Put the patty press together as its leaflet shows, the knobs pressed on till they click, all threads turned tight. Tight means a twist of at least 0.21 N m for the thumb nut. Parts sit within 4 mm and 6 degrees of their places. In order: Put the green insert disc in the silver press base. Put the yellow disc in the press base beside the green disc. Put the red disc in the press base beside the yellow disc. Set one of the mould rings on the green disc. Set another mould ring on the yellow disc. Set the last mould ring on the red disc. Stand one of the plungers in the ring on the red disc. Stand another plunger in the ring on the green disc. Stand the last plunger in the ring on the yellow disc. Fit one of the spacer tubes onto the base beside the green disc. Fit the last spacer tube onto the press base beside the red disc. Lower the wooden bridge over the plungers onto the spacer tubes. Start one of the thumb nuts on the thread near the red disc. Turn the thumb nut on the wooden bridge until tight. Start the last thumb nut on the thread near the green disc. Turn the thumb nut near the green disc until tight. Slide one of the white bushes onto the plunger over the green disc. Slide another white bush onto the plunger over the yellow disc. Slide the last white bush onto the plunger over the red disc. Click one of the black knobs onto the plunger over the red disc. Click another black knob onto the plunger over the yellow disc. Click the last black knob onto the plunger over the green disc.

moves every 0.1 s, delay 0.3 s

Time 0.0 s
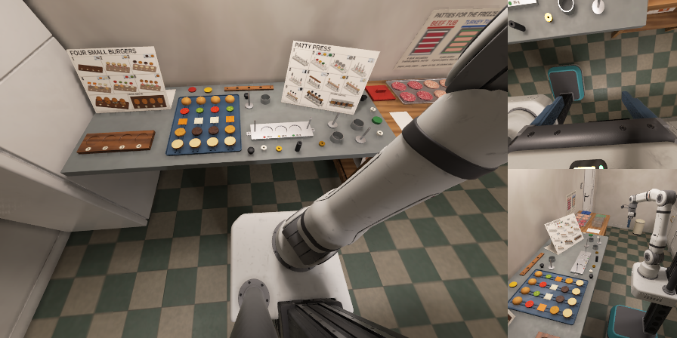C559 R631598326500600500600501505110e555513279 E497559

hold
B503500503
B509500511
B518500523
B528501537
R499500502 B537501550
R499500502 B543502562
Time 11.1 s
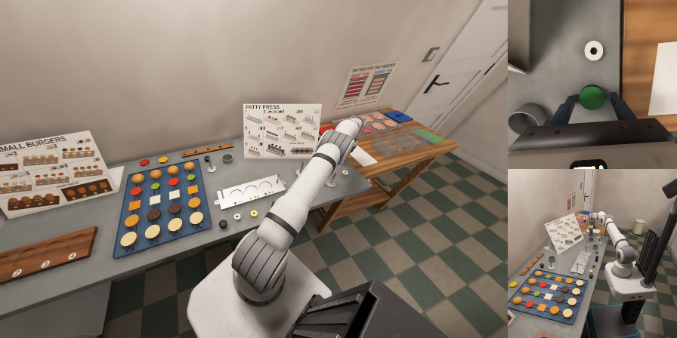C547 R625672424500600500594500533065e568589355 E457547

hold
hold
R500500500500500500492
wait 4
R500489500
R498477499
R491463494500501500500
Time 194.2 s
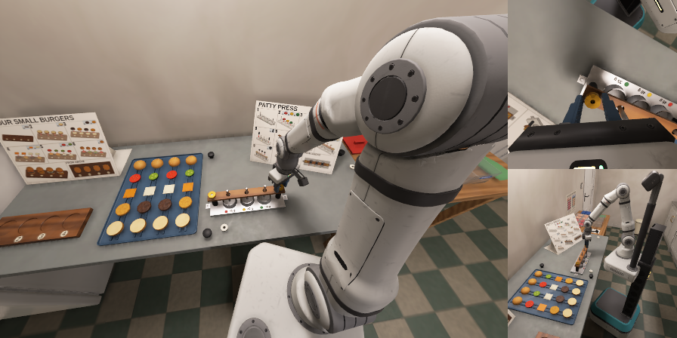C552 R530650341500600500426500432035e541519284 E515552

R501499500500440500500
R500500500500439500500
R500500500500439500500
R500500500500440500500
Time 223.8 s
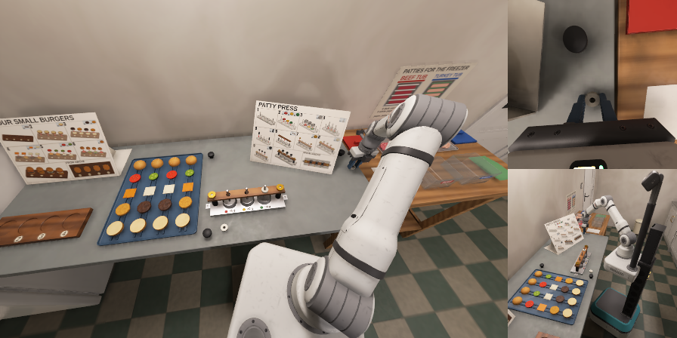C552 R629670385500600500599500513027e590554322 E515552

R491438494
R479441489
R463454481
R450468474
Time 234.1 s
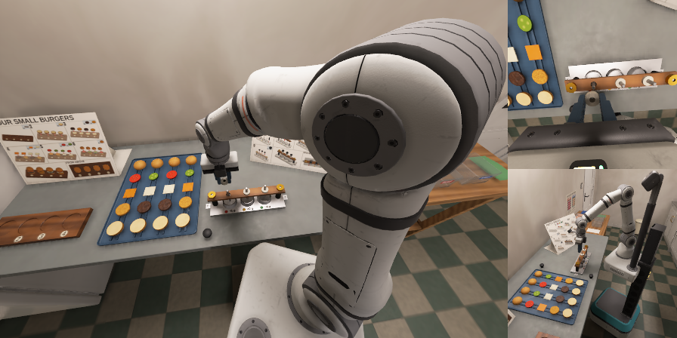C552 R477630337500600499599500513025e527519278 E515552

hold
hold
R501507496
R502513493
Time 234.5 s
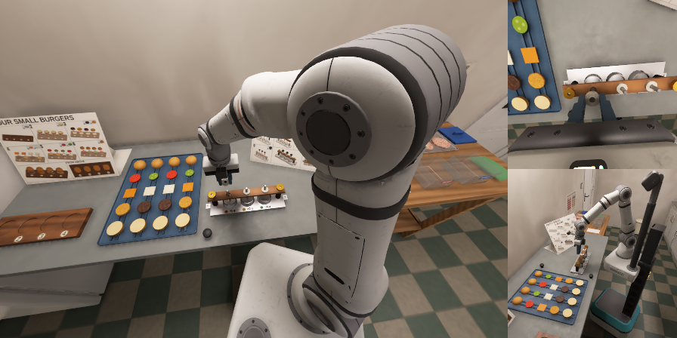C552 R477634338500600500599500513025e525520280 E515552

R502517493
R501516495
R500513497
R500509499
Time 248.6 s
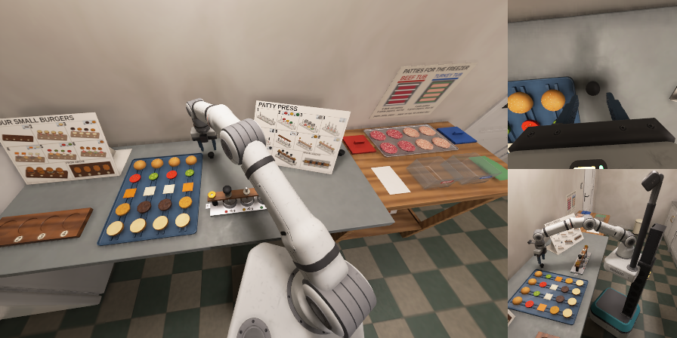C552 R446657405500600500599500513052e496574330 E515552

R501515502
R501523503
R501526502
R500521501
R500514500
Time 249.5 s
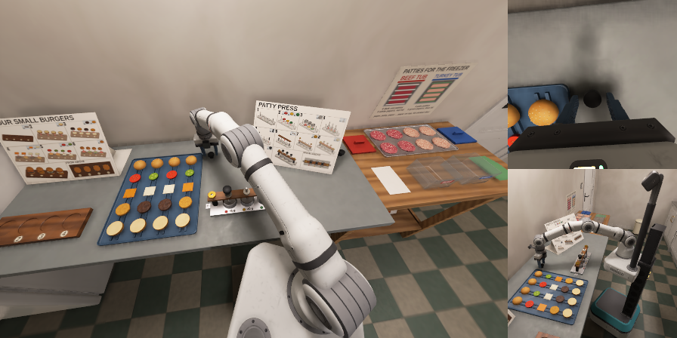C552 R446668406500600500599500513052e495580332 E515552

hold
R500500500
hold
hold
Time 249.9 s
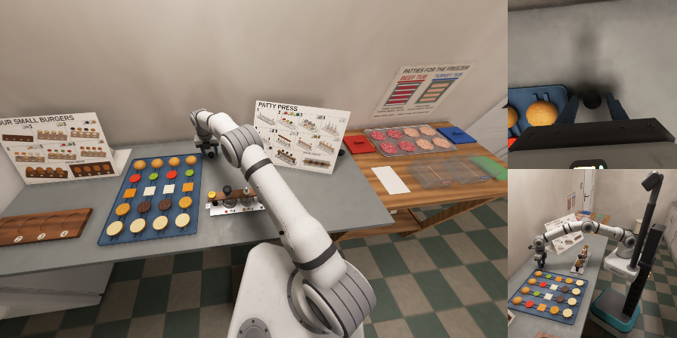C552 R446669406500600500599500513052e495580332 E515552

hold
hold
hold
R500490498
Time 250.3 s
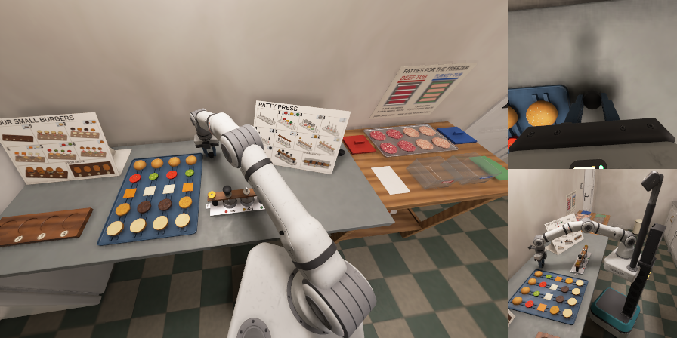C552 R446669406500600500599500513032e495580332 E515552

R501479495500500500490
R502465484
R504457473
R505451464
R506450460
R508451458
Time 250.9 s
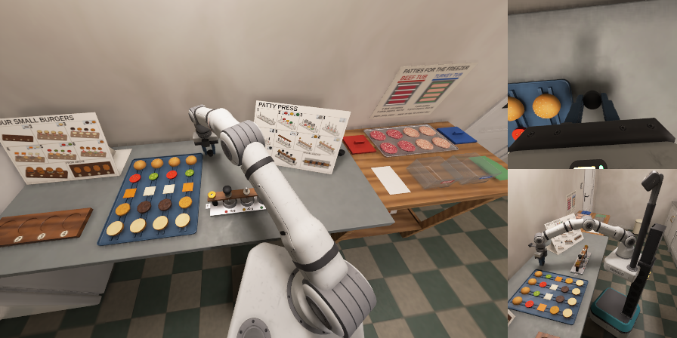C552 R447659401500600500599500513032e497568327 E515552

R511453456
R519459455
R527465454
R537475455
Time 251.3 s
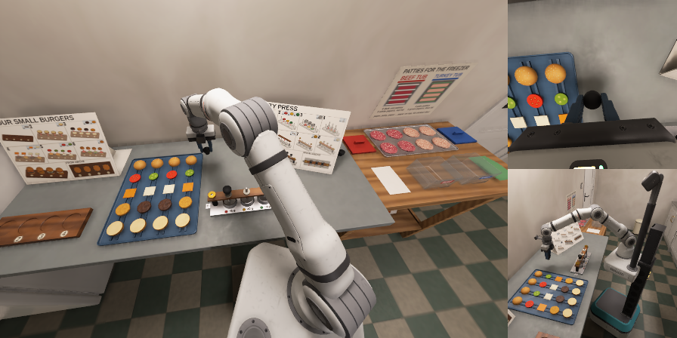C552 R449642388500600501599500513031e501552317 E515552

R544483456
R549492458
R551497460
R552500461
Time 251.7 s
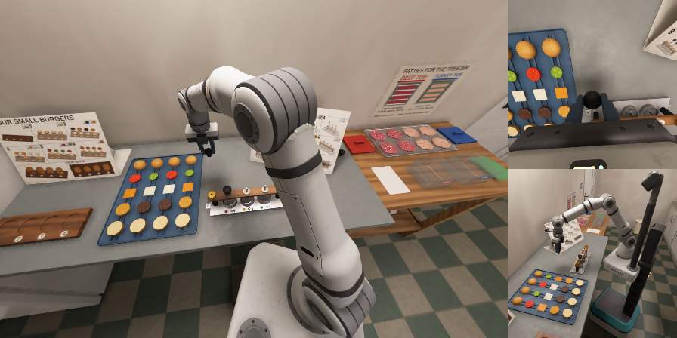C552 R459628370500600501599500513031e511533301 E515552

R552501462
R549504464
R544508469
R527515481
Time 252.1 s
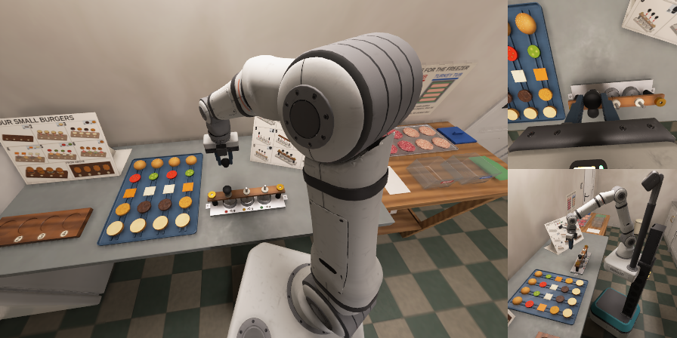C552 R479625353500600500599500513031e525522286 E515552

R510518493
R501514500
hold
hold
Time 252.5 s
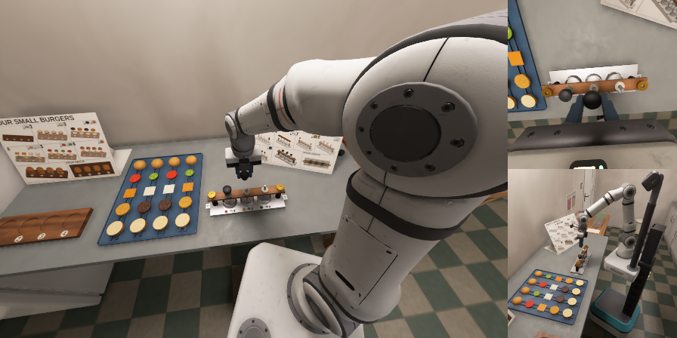C552 R495629341500600500599500513031e534517275 E515552

hold
hold
R500507497
R500513493
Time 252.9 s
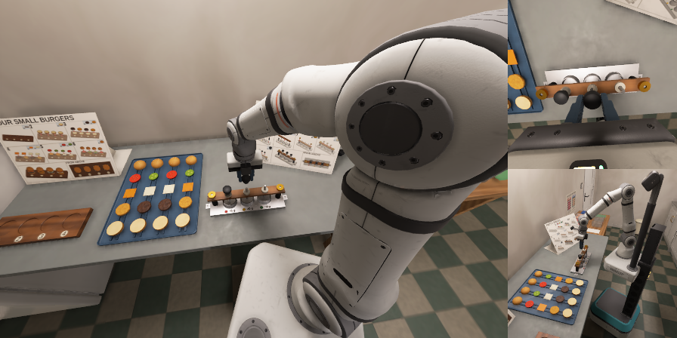C552 R496632340500600500599500513031e534517276 E515552

R500517493
R500516496
R501513497
R500509499
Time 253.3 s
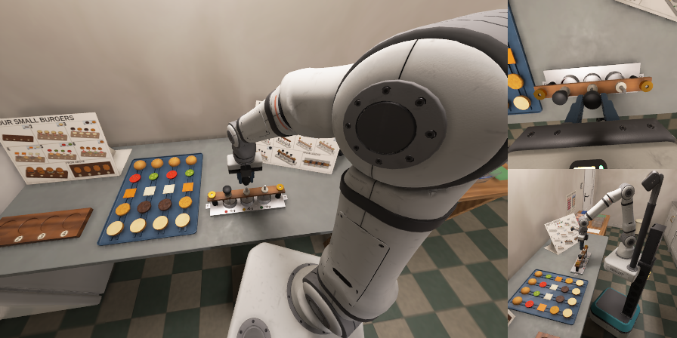C552 R496635339500600500599500513031e533518277 E515552

R500505500
R500502500
hold
hold
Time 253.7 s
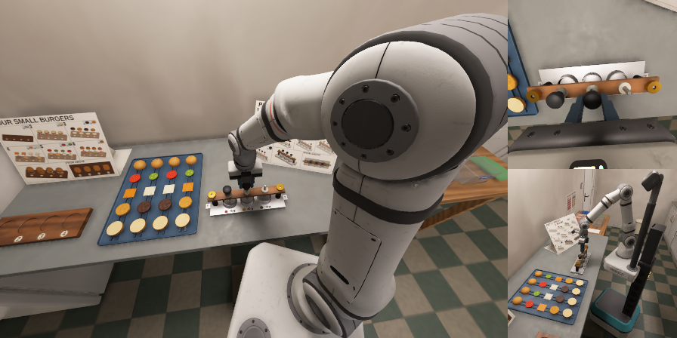C552 R496640338500600500599500513031e532518279 E515552

R500503500
R500507500
R500508500
R500507500
R500508500
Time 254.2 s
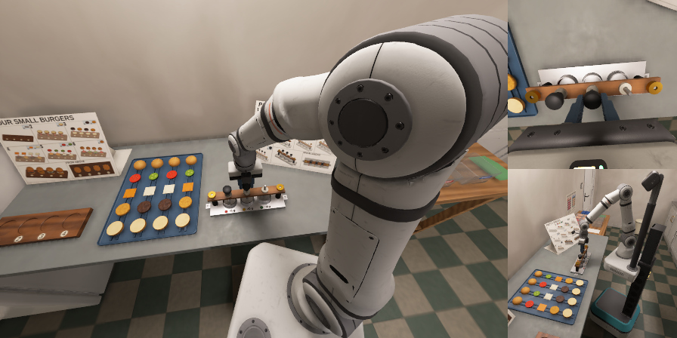C552 R496641338500600500599500513031e531519280 E515552

R500510500
R500510500
R500509500
R500503500
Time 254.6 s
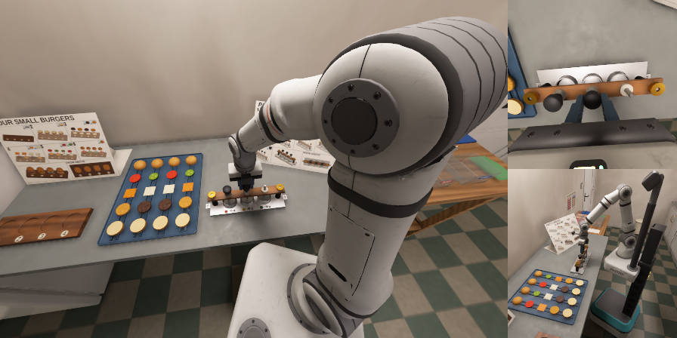C552 R496643338500600500599500513031e530519281 E515552

R500497500
R500492500
R500487499
R500490499
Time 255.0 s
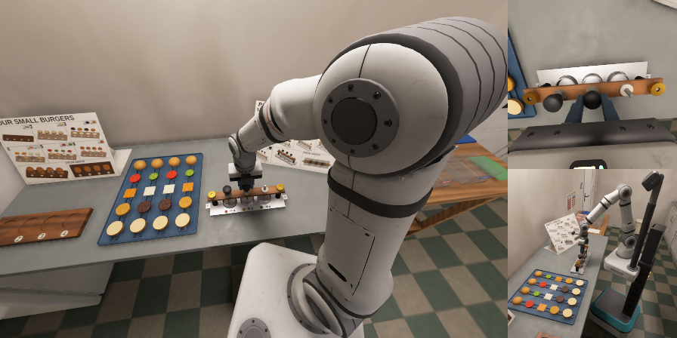C552 R496642338500600500599500513031e531519281 E515552

hold
R500499501
hold
hold
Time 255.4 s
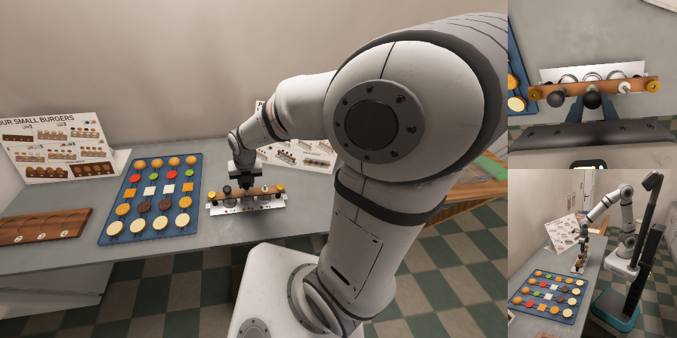C552 R496639338500600500599500513031e532518279 E515552

R500504500
R500508500
R500509500
R500506500500500500511
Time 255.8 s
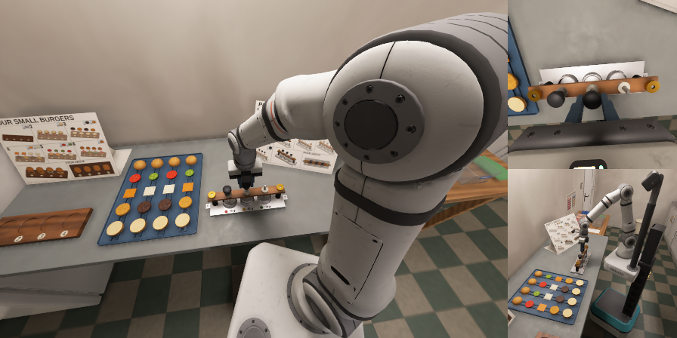C552 R496639338500600500599500513031e532518279 E515552

R500503499
hold
R500500500
hold
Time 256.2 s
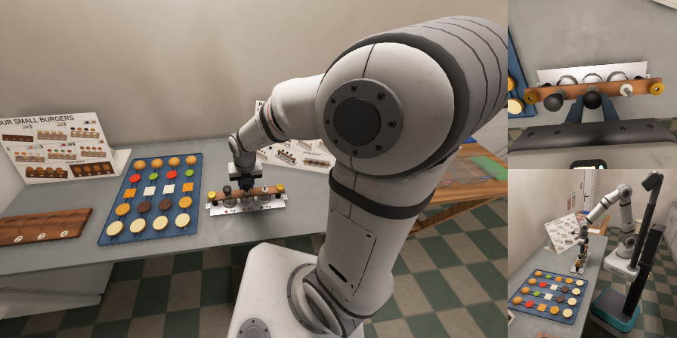C552 R496642338500600500599500513031e531519280 E515552

hold
R500489500
R503479501500499500510
R518475507501496500500
R536480514501493500500
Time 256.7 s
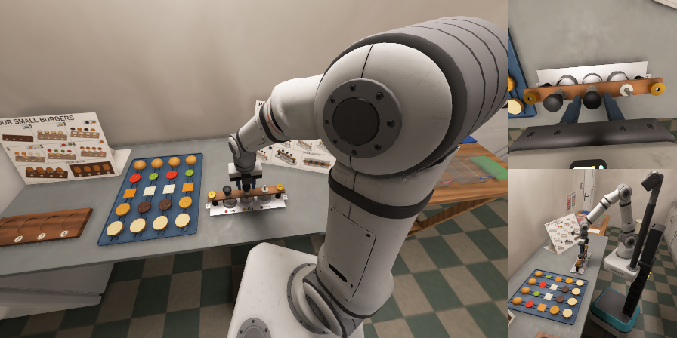C552 R496642338500600500599500513042e531519281 E515552

R551488522500489500500
R559495525500487500500
R563499527501486500500
R564500526502486499500
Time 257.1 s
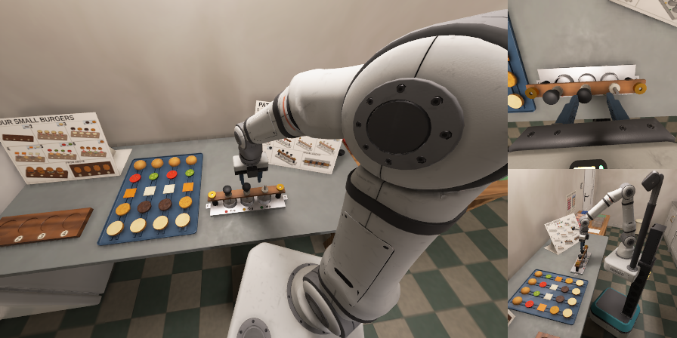C552 R503634341500600501598500518052e536517276 E515552

R565500526501486499500
R564501527501486499500
R565501527501486499500
R565501526501486499500
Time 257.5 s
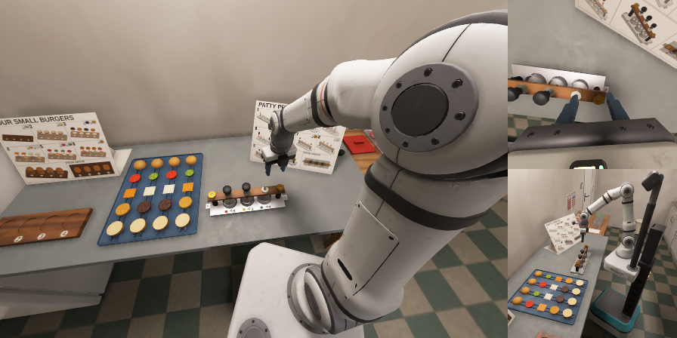C552 R527633351499600501593501536052e542517278 E515552

R564500526501486499500
R564500527501486500500
R564500527501486500500
R564500527501486500500
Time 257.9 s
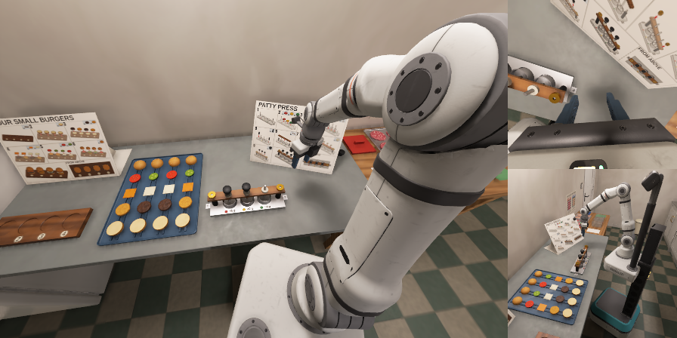C552 R553633361498600502585501553052e549519285 E515552

R564501527501486499500
R564501526501486499500
R564501526501486500500
R564501527501487500500
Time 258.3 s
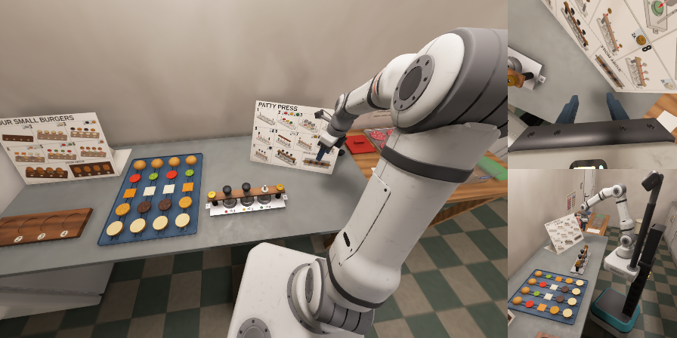C552 R579632372496600503572501569052e559523295 E515552

R561505531501487500500
R556512535500488500500
R542524540500490500500
R527536544501493499500
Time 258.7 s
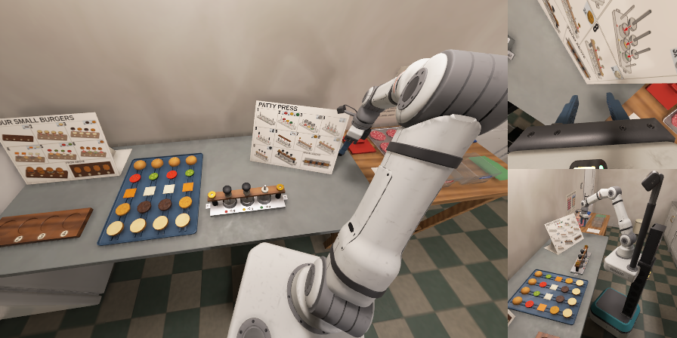C552 R604633382495600503558501582052e572532305 E515552

R510543543501496499500
R500542538
R496535527
R496526516
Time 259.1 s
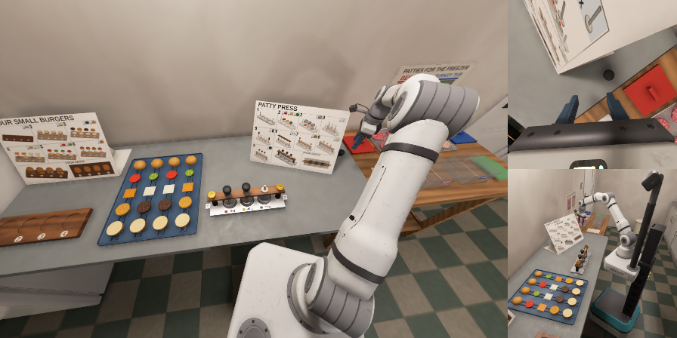C552 R622641397494600502546501589052e584548320 E515552

R498514507
R499505502
hold
hold
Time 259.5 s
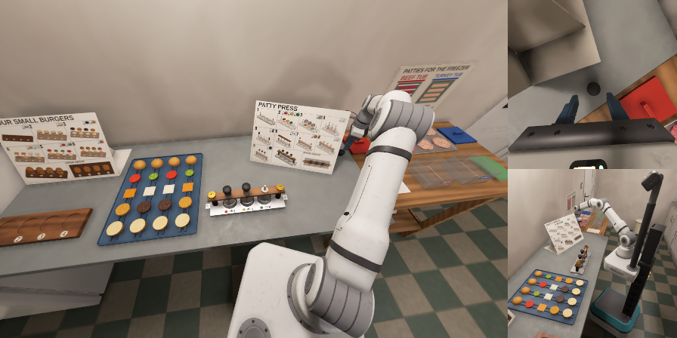C552 R622655408495600502544500590052e586562330 E515552

hold
R500508500
R501515500
R501523499
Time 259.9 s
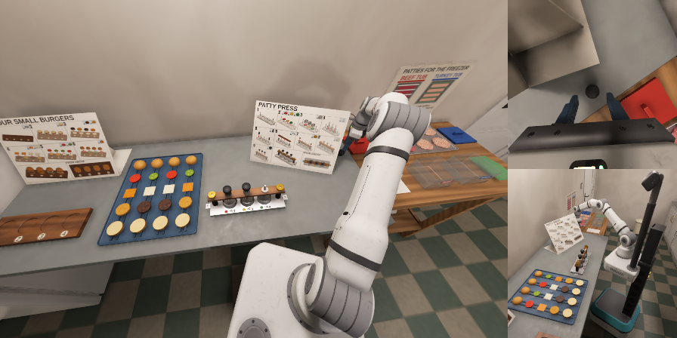C552 R622657409495600503544500590052e586563330 E515552

R501525499
R500522499
R500515500
R500507500
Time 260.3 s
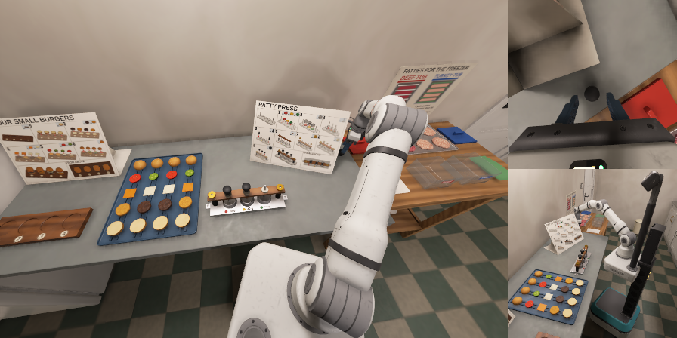C552 R622662409495600503544500590052e587565331 E515552

R500502500
hold
R500499500500500500472
R500500500
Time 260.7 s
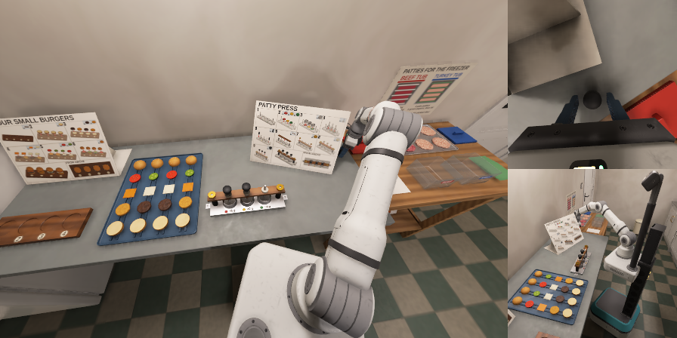C552 R622669409495600503545500590052e588568333 E515552

hold
hold
hold
hold
hold
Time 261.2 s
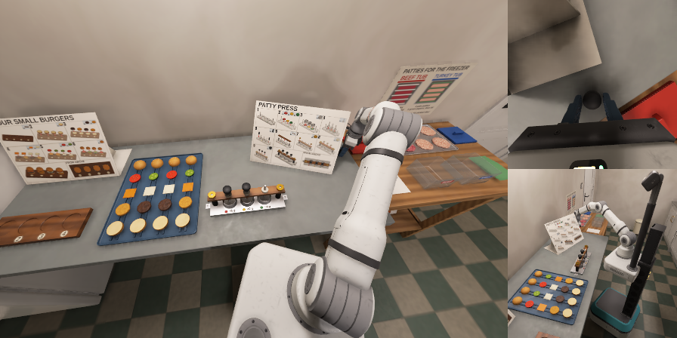C552 R622669409495600503545500590034e588568333 E515552

hold
R500489499500500500490
R500477496
R501461488
R502451479
R503443474
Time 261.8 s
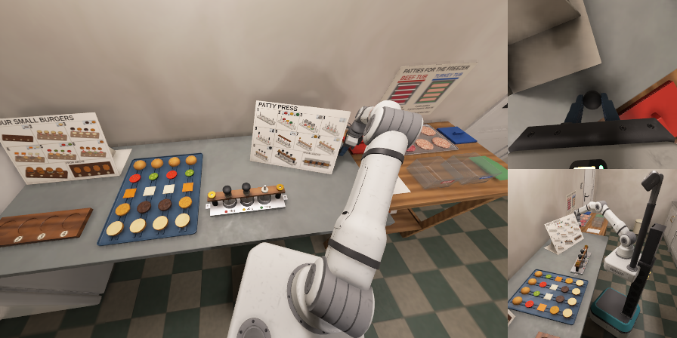C552 R622665409495600503545500590032e587566332 E515552

R502442471500501500500
R495444468499502500500
R486447466499505500500
R470458465499508500500
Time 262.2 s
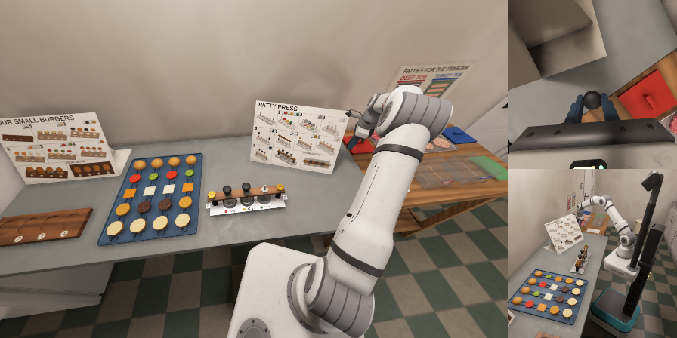C552 R623646401495600503545499589032e586554325 E515552

R456471466500511501500
R446485468500513501500
R441494471499515501500
R439499473499516501500
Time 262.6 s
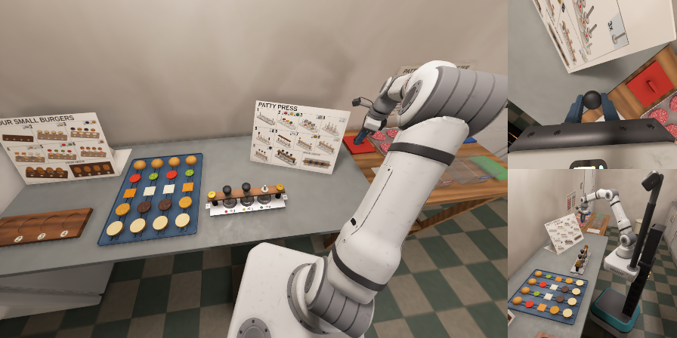C552 R615627387496600504552499585032e578537310 E515552

R438501474499516501500
R438500473500515500500
R439500473500515500500
R439500473500515501500
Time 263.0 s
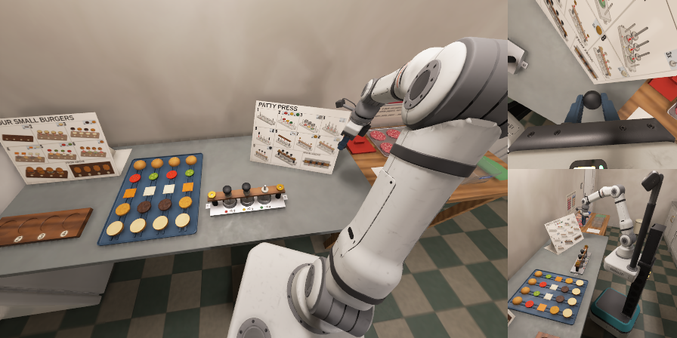C552 R592625376496600504569500572032e565525297 E515552

R439500474500516501500
R439500474500516501500
R439500473500515501500
R439500473499515501500
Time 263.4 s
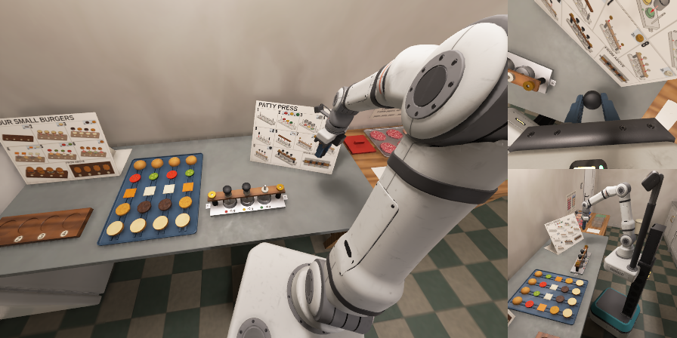C552 R567625365497600505583499556032e554519285 E515552

R439500474499515501500
R438500474500515501500
R439501474500515502500
R444504475500514502500
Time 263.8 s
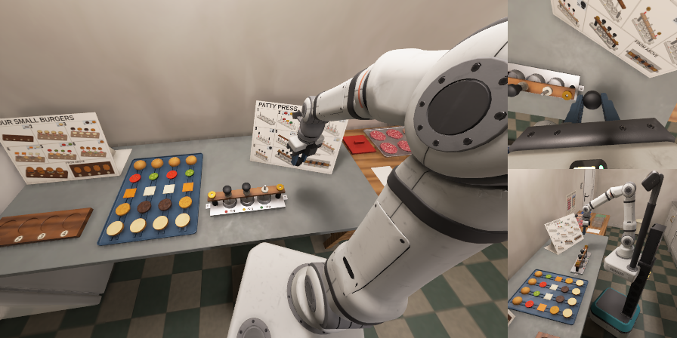C552 R543625354499600506593499537032e547516274 E515552

R453508480499512501500
R471515488499507501500
R488519496500503501500
R498514500
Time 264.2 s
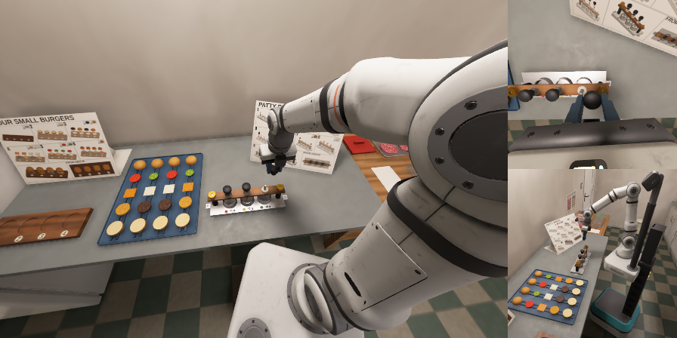C552 R519626344500600506599499517032e543515267 E515552

R500505501500500500500
hold
hold
hold
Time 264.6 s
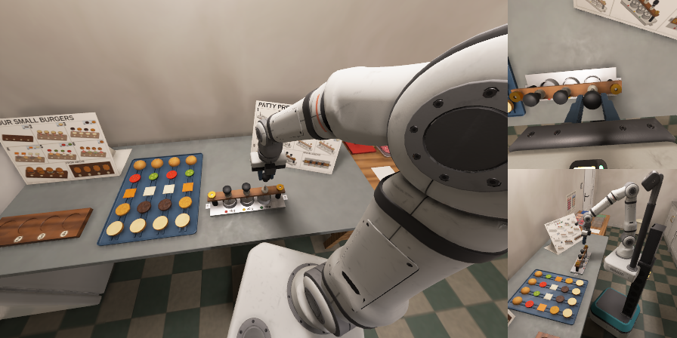C552 R514632342499600506599500513032e541515270 E515552

R500507497
R500513494
R500517494
R500515496
R500513498
